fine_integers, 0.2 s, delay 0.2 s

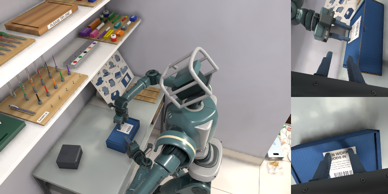R 454 -27 834, 10 0 -100, -2 -100 0, 40. L 359 93 870, 81 -58 -9, -11 1 -99, 34. Base. Camera -53 819 1984, 27 -68 -68, -93 -36 -1
45430,-2653,83392,-31365,350,-1516,4025,35891,9313,87050,-9456,17286,-16218,3448,0,0,0

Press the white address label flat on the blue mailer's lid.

43606,-2637,83704,-31325,247,213,4030,37195,15953,88810,-9313,17281,-16280,4000,9,-15,-1
